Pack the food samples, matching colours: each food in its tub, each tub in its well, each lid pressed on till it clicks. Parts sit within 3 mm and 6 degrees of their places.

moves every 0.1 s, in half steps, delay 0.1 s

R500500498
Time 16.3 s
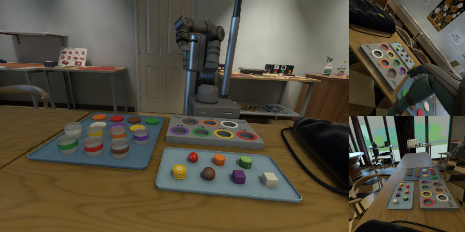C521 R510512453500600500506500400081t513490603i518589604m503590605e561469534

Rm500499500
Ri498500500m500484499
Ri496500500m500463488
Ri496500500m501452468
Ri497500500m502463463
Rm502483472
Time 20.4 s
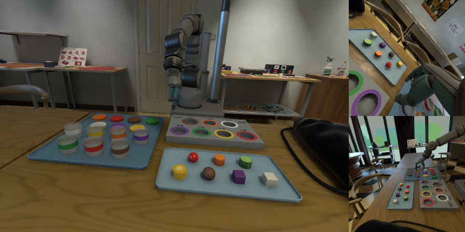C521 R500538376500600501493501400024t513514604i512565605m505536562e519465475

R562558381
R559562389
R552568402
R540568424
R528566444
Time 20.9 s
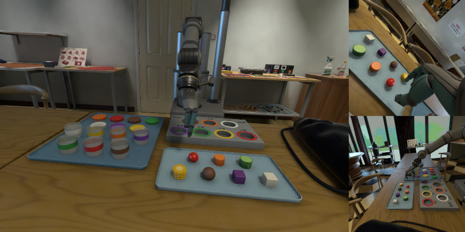C521 R511550355500600501494501400024t513514604i512565605m505536562e517471454

R516552466
R507538483
hold
hold
hold
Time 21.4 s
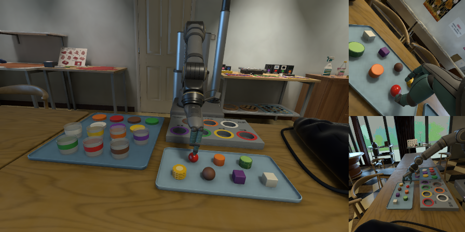C521 R514558349500600500494500400024t513514604i512565605m505536562e517477446

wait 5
R498498500
hold
hold
R498506500
R498514500
R498524500
R498528498
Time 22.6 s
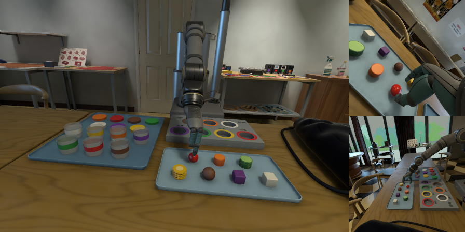C521 R514559349500600500494500400024t513514604i512565605m505536562e517477445

R500526500
R500518498
R500510500
hold
hold
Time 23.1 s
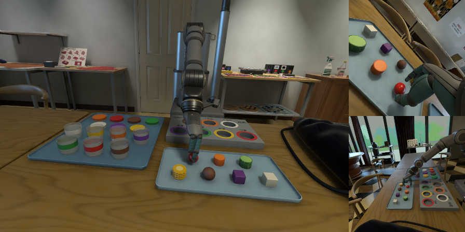C521 R514563349500600500494500400024t513514604i512565605m505536562e517478443

hold
hold
Rt500505500i500495500
hold
Rt500505500
Rt500504500i500496500
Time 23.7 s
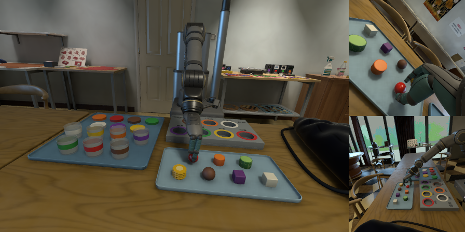C521 R514564349500600500494500400019t513518604i512561605m505536562e517478443

Rt500504500i500496500
Rt500504500i500496500
Rt500504500i500496500
Rt500504500i500496500
Rt500504500i500496500
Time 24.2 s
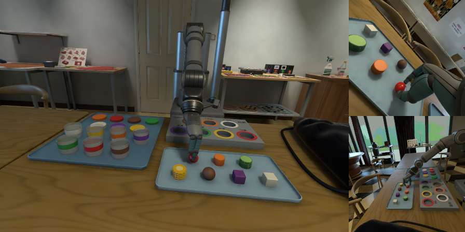C521 R514564349500600500494500400011t513523604i513556605m505536562e517478443

Rt500500499i500499500
Rt500504499i501495499m500500499
Rm500500497
R498494500t500506499i501494499
R498484500m500500497
R492466501m500500497
